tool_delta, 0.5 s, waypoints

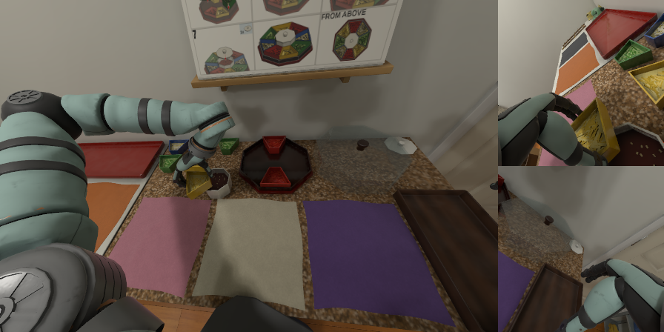R 398 289 124, 0 100 0, 42 0 91, 81, tips 13 -10 103, 18 89 104, 3 89 105. L -194 372 297, 0 100 0, 96 0 28, 64, tips 13 1 105, 17 -76 105, 3 -76 105. Base. Head 26 36. Camera 1265, -8 74 66, 99 11 0

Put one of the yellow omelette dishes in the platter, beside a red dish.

R500500500500500500500 L498561498499500567485t500486501i500508500m500505499
